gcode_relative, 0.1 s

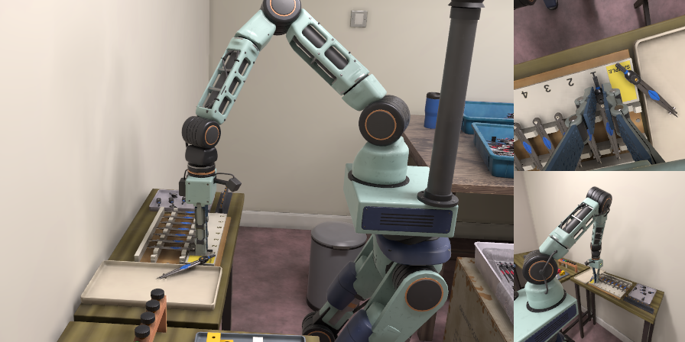R 455 98 840, -1 0 -100, 2 100 0, 13. Base. Camera 300 1355 1471, 2 -94 -33, -100 -3 4

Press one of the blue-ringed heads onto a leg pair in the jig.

G91 G1 X2.5 Y0.1 Z0.0 A0.0 B0.0 C0.0 S0.0
